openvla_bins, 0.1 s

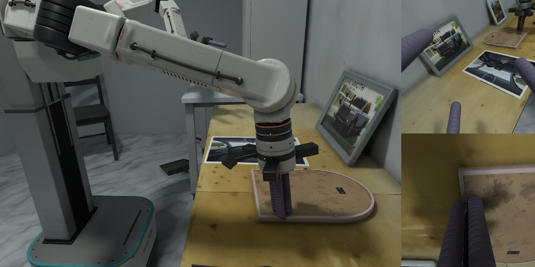R 161 150 553, 17 94 30, -60 -14 79, 8. L 62 -271 1054, 61 39 -69, -80 30 -52, 116. Camera 376, -5 -93 -36

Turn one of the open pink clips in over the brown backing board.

127 128 128 127 114 123 0 128 128 128 128 128 128 255
